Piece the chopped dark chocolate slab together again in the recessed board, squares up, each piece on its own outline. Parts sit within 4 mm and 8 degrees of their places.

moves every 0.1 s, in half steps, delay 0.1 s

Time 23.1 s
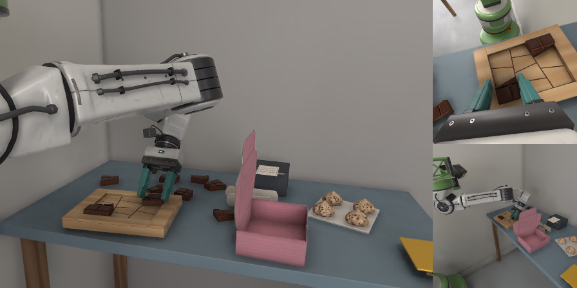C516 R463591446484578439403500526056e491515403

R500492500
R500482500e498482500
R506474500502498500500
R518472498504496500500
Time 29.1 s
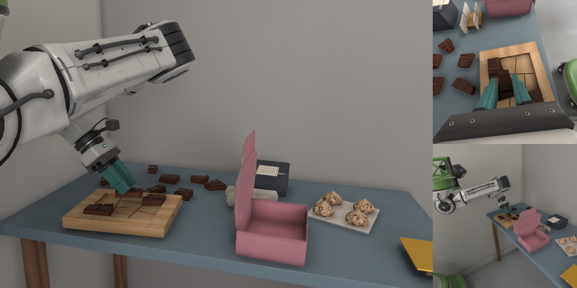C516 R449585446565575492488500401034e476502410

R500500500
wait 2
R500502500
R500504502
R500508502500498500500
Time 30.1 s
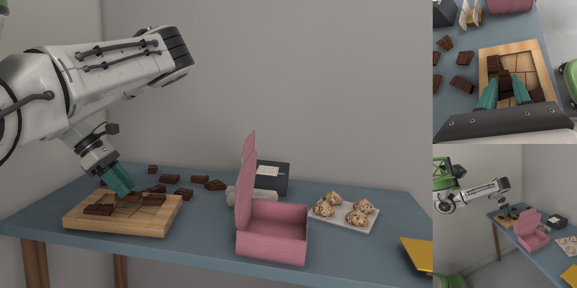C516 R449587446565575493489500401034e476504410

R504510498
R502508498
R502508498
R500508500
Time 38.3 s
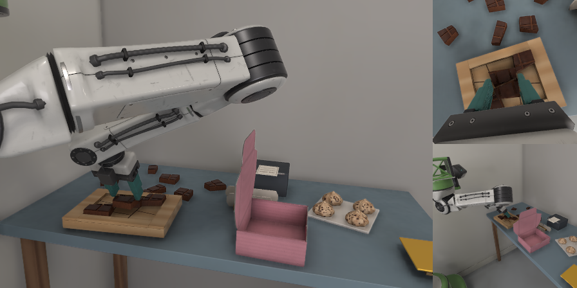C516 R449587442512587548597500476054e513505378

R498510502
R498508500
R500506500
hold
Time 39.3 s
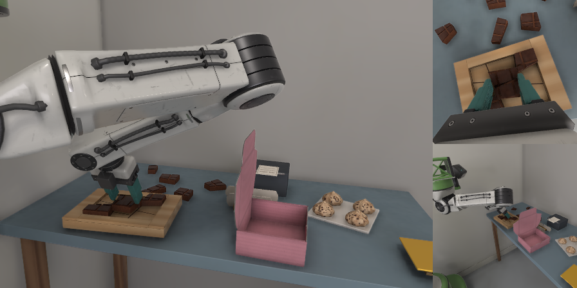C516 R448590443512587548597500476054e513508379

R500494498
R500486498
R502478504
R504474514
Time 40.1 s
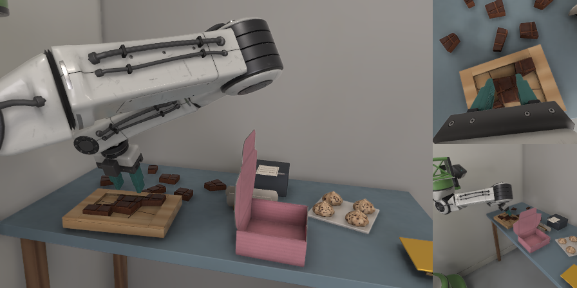C516 R450584447512588546596501474047e511502380

R521506580468532521500
R521512580466534519500
R519520574466532517500
R517522564470528513500
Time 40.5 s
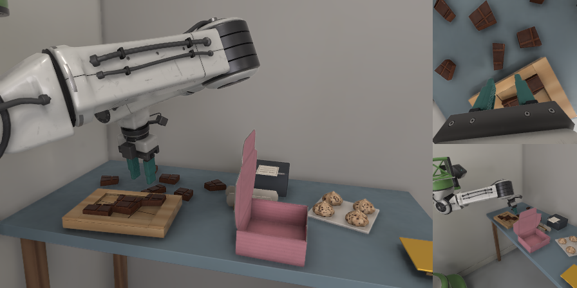C516 R455586466506598520587505450042e503502390

R515522550476522508500
R511516532484514504500
R506512516492508502500
R502506506498504500500
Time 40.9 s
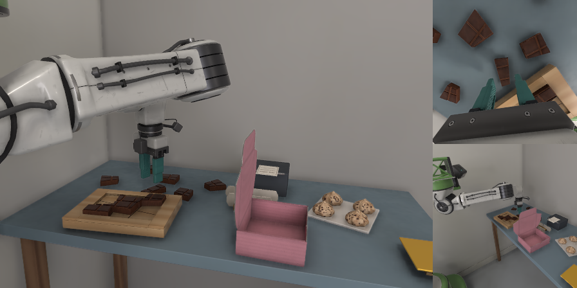C516 R458590477500600502577501437042e493510401

R502502502
R502498502500502500500
Re496490502
R500500500
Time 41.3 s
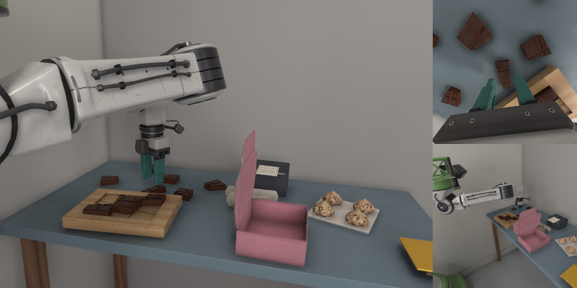C516 R458591478500600500576500435042e492511401

hold
hold
hold
R498508498
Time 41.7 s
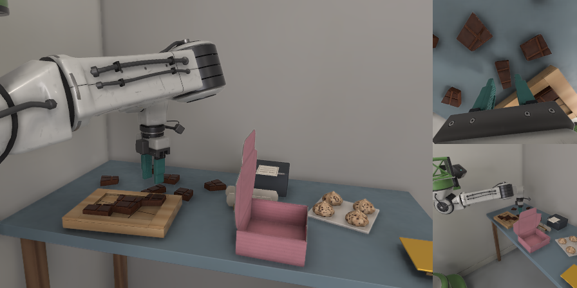C516 R458591478500600500576500435042e491510402

R498518498
R500524498
R500524498500498498500
R500520498
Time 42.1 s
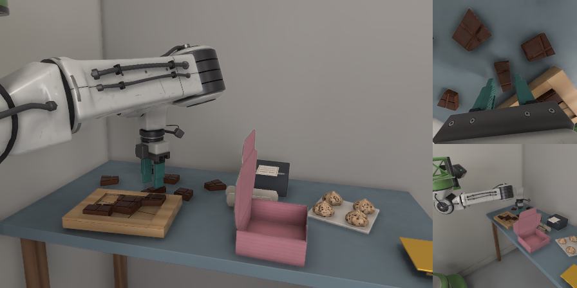C516 R458595478500600500576500435042e491512402

R500514500
R500508500
R500504500500500500481
hold
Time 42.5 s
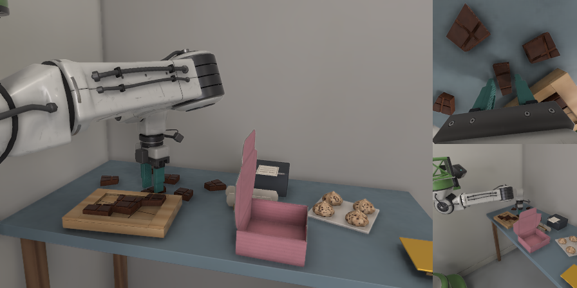C516 R458598478501600500576500435042e491514402

hold
hold
hold
hold
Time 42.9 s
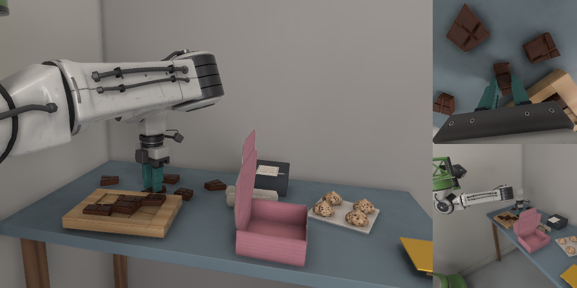C516 R458598478501600500576500435029e491514402

R500496500
R500482500500502500500
R498466498500506500494
R496446490500528500500e506462492
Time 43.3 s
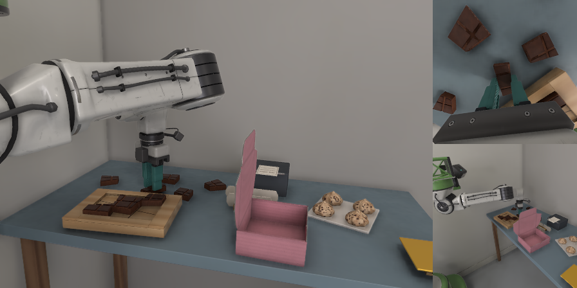C516 R458596478501600500576499435028e491513402

R492432480500552500500e510446484
R485432462500568500500e516438476
R477450446500574502500e521446470
R471474434500576502500e521454470
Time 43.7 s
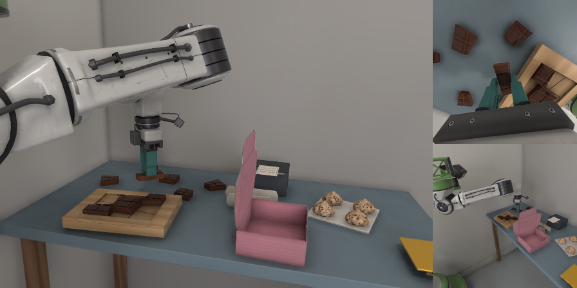C516 R455583472501600501546500411028e493503399

R471494428498574500500e519462470
R475510434498568500500e514478480
R479520448498556500500e510490486
R485520466500540500500e504494494
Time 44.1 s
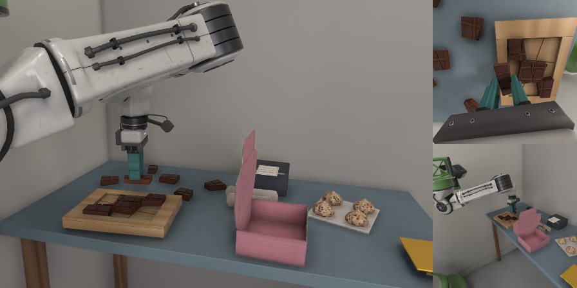C516 R451582460501600500502500400028e498495393

R492516482500524500500
R496508494500512500500
hold
hold
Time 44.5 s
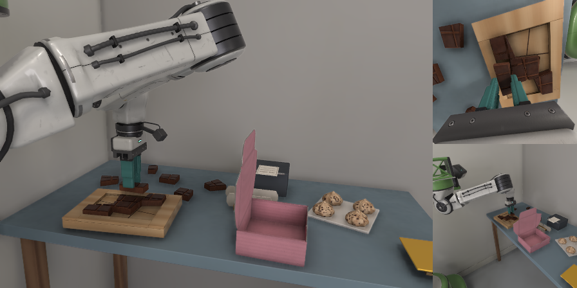C516 R448586455501600500481500402028e498495392

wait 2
R500504498500500502500
R500508498500498502500
R500510500
R500510500
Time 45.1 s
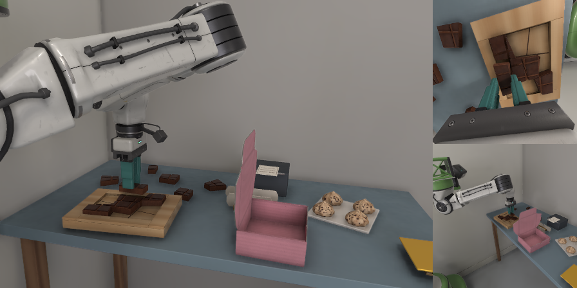C516 R448586455500600500482500402028e499496392

R502510496
R504508494
R504508494
R502508494
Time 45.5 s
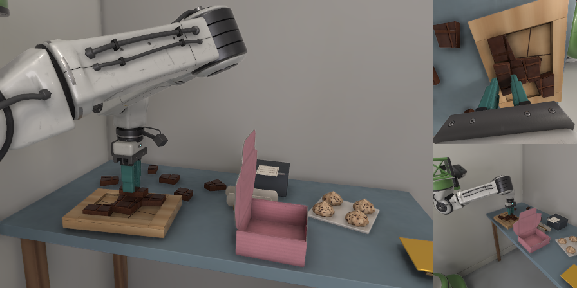C516 R449589454500600500482500402028e499497392

R500508496
R500508498
R500506502
hold
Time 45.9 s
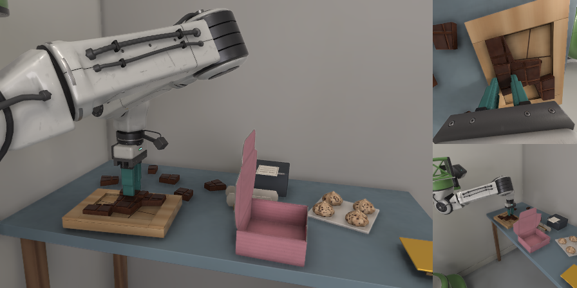C516 R449591453500600500482500402028e499498392

R500500502
R500500500
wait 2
R500500500500500500510
R500500500500500500506
hold
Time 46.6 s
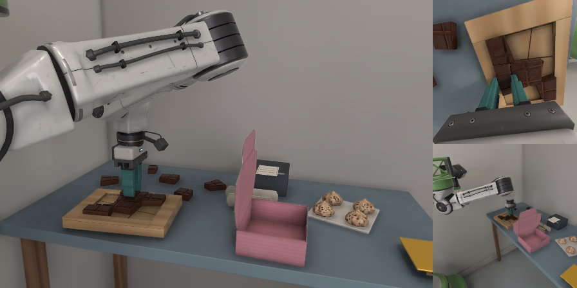C516 R449591454500600500482500402028e499499392

hold
R500496500
R500486500
R498478502
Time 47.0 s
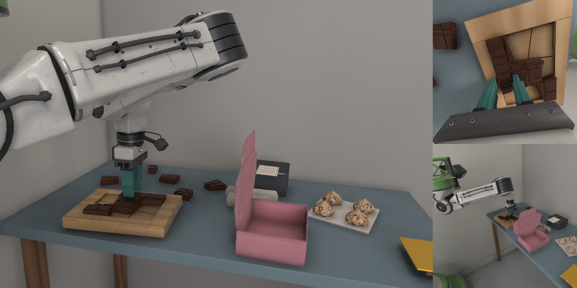C516 R449591454500600500482500402034e499499392

R492474508500498500500
R486476520502492500533e484488512
R477482538504468500500e474498524
R467488553506444500500e469510533
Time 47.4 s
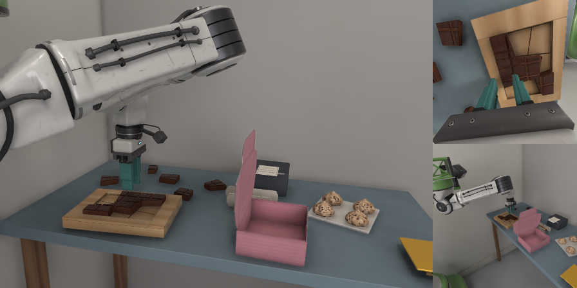C516 R448587455500600500483500401034e498496393

R463494559506430500500e467522537
R463496559508424498500e467524535
R463500557508422498500e465524535
R463500559508422496500e463524533
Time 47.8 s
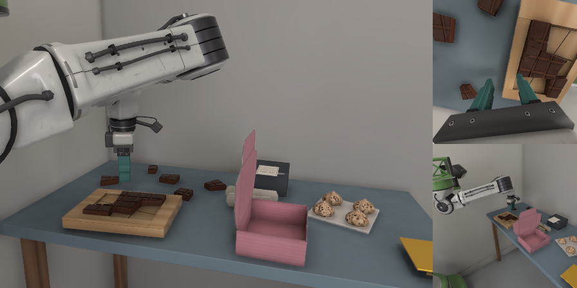C516 R440585467499600504530504405053e491500400

R463500559508424496500e461524533
R463504557510424496500e463528531
R463506557510422494500e459526531
R463510557510422492500e454522529
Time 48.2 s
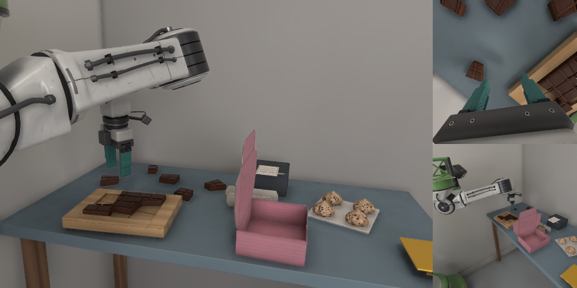C516 R432585479498600509576507436067e483505407

R463510557510424492500e452526529
R467512555510426492500e452530529
R471514549508434492500e456522521
R475516538508444492500
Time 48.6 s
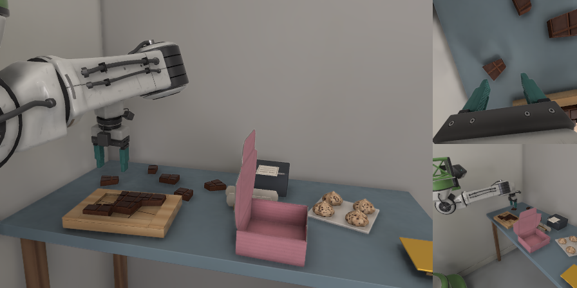C516 R425587491497599514599505486067e473511413

R484512524506462494500
R492506514504478496500
R498502506
R498502502500496500500
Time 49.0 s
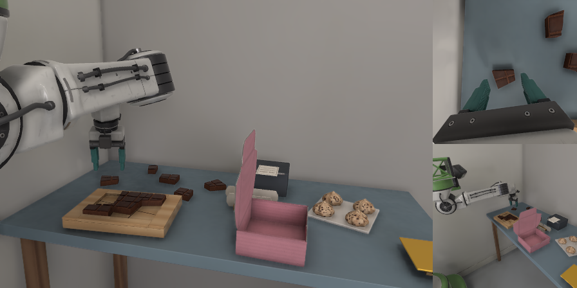C516 R421590497497599517599501514067e467514415

hold
hold
R500498500
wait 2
R498500500
R498506506502498500500
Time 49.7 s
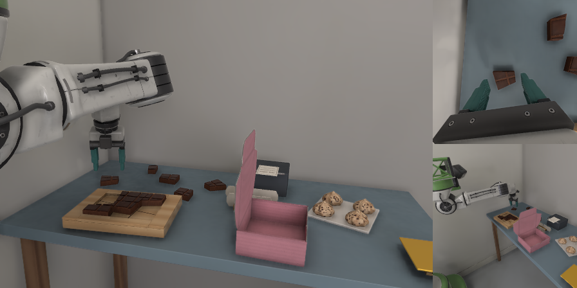C516 R421590498497599517598500517067e466515416

R498512510502494500500
R498516514500492500500
R496516516500492500500
R496516512500494500500
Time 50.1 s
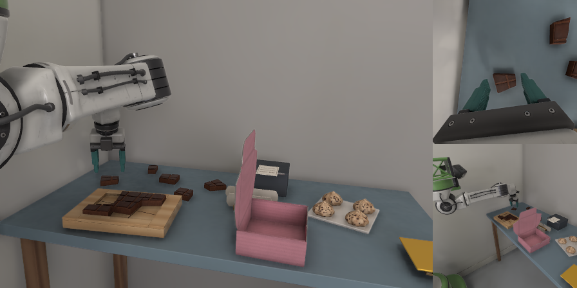C516 R420593499496598517598500521067e465517416

R498516508502496500500
R498514506
R500512504500498500500
R500506502
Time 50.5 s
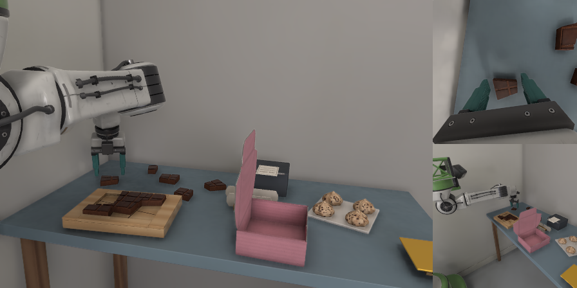C516 R420596501496598517597500524067e462520417

R500504500500500500480
hold
hold
hold
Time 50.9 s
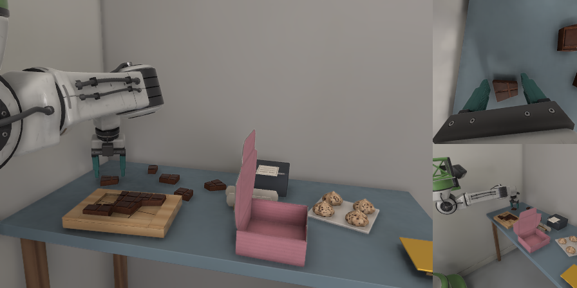C516 R419597502495598517597500524067e462521417

hold
hold
R500496500
R502482498500502500500
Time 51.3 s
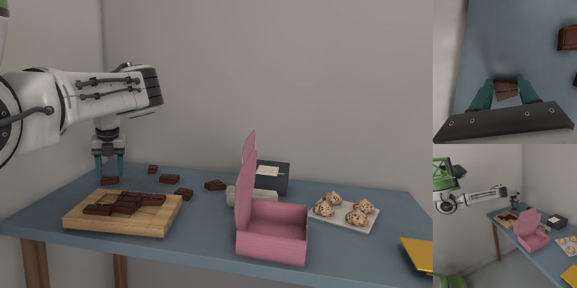C516 R419597502495598517597500524052e462521417

R504464494500508500494
R510450484496532504500e518460494
R516448472492558510500e526452492
R523454460488574512500
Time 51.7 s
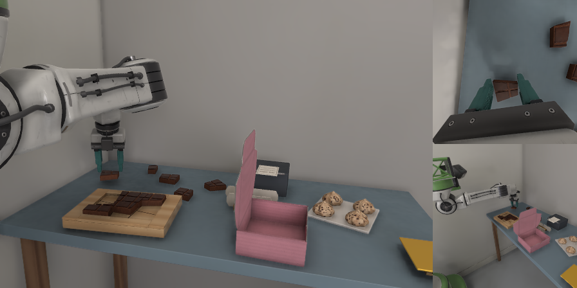C516 R421591500496598517599501515052e464516417

R529466451488578510500
R531474447488580508500e546466475
R533480445488580508500e546466473
R535484445488580508500e544468473
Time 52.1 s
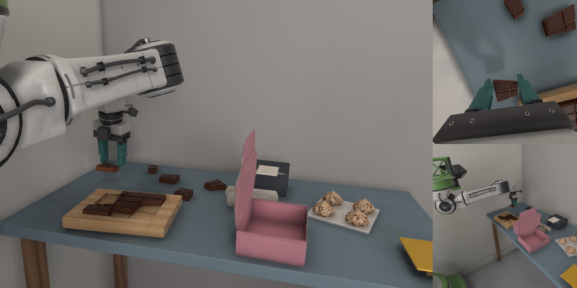C516 R426584491497599512591508460052e473508413

R533488443488582508500e542470473
R533490443488582506500e540470471
R535492443488580504500e538474471
R535494443488580502500e535474469
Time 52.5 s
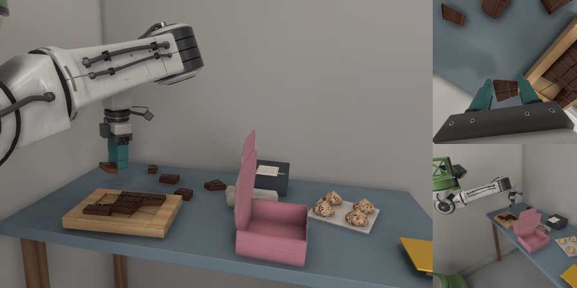C516 R433581479496600506554507416052e482502407

R535498443488582500500e531472469
R535498443488582500500e529470469
R535498443488580500500e527470470
R533500441490580498500e525468468
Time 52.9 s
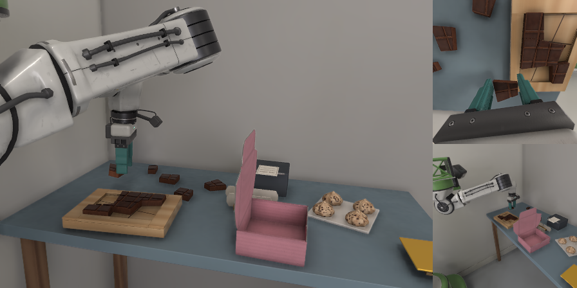C516 R441580468497600500498500400052e489496400

R533502441490580496500e525474468
R535502443488580496500e535496465
R535502445488582494500e535498465
R535506443488582494500e537508465
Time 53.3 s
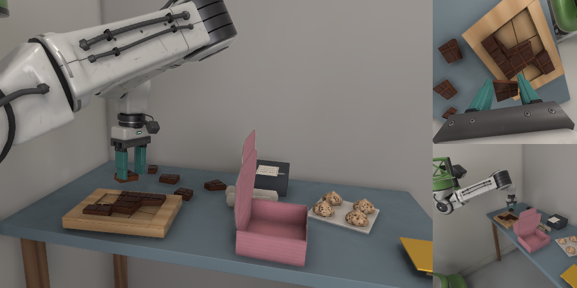C516 R448581456497600494443494418052e496491393

R533506443490580492500e535504463
R535510443490580490500
R533510445490578490500e531504463
R531512449490572490500e529510467
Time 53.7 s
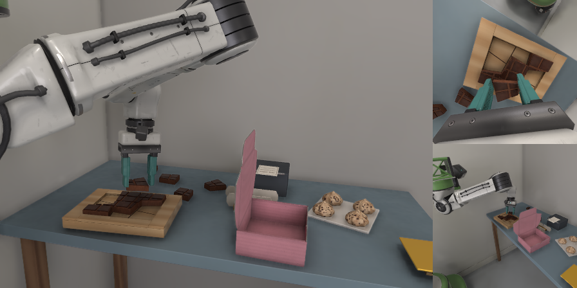C516 R455582446497599489410493457052e503491386

R525512458492562490500e520504476
R516510472494544492500e508492486
R510506484496526496500
R506502492498512498500
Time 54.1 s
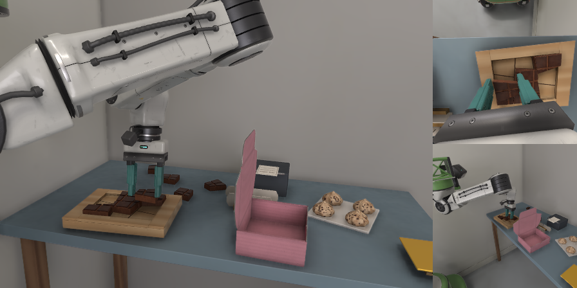C516 R461585436498599484400499507052e507492381

hold
hold
hold
R500502500
R500504500
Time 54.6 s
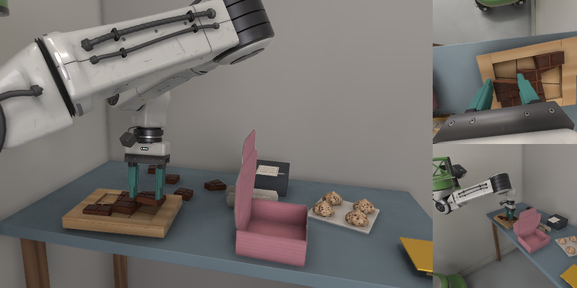C516 R462585434498599483401500513052e507491380

R500508500
R500508500
R500510502
R496510504
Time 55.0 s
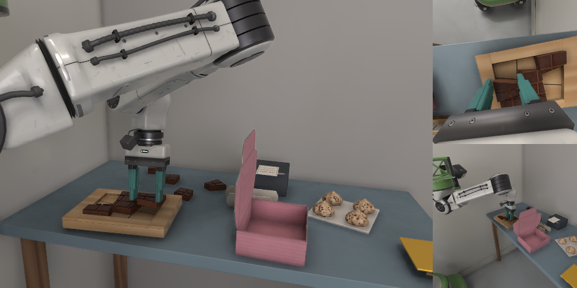C516 R462587435498598483401500513052e508492380

R494510504
R496508502
R498508500
R498508500
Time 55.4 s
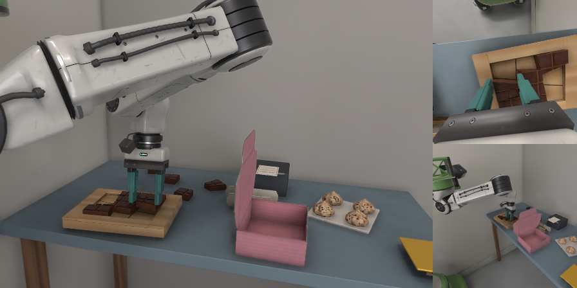C516 R461589435498599483401500513052e507494382

R500506500
R502504500
R502502500
hold
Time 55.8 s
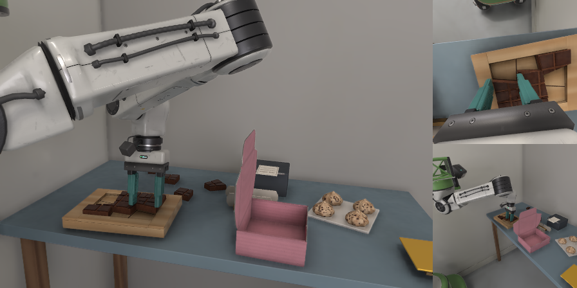C516 R461591435498598483401500513052e507495382

hold
R500500500500502500510
R500500500500502500506
hold
hold
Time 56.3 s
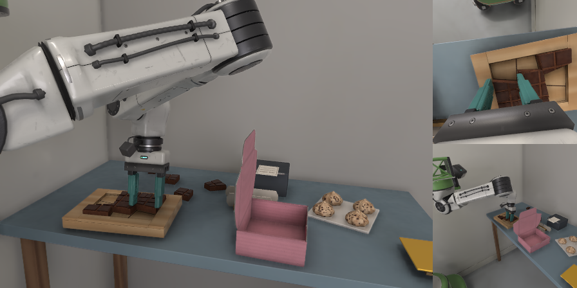C516 R461591435498598483401500514052e507495382

hold
hold
R500498500
R500490500
R500480500
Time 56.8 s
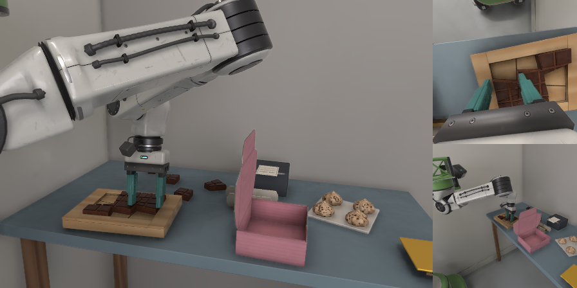C516 R461591435498598483401500514058e507495382

R508474508502498500500
R518476520502494500508
R533482539506470500500e496498504
R543488557512442498500e496506508
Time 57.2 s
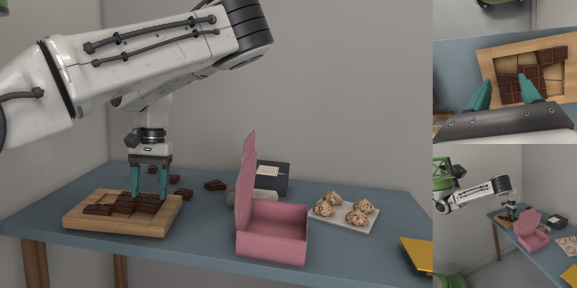C516 R464586438498599484400500510058e508493381

R551492565514424496500e496510510
R553494567514418494500e498514508
R555498567512416490500e498518510
R555500567512416488500e496516512
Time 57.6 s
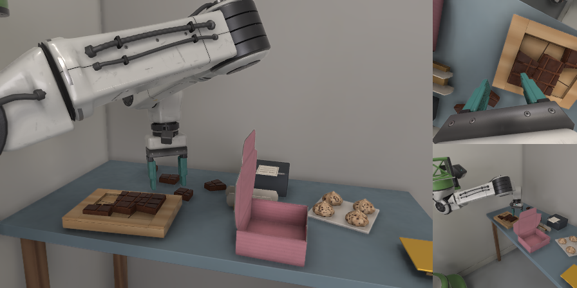C516 R474584452507600495410504457066e507495383

R553500567508416484500e494512512
R553500567508416482500e492512514
R553502567504416480500e490512516
R553504567502418476500e490516516
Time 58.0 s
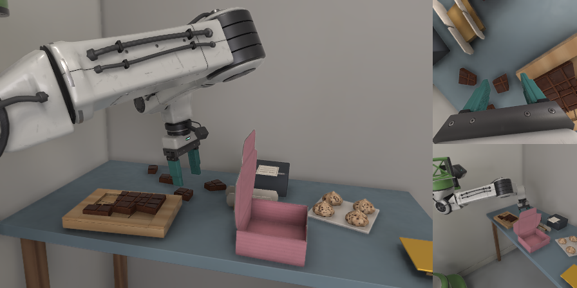C516 R486585466517598508452516414066e506498386

R553506567500418474500e488518520
R553506565500420472500e488518520
R553506565495420468500e484514520
R551510565493422466500e482520524
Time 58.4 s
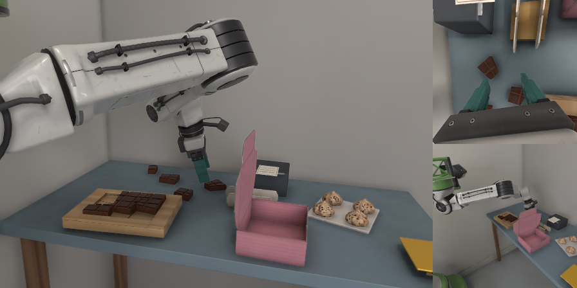C516 R497586480527594520510518402066e503502389

R547512561493428466500e482520524
R543514553493436468500e484520520
R529512538494454476500e486514516
R518510522496472486500
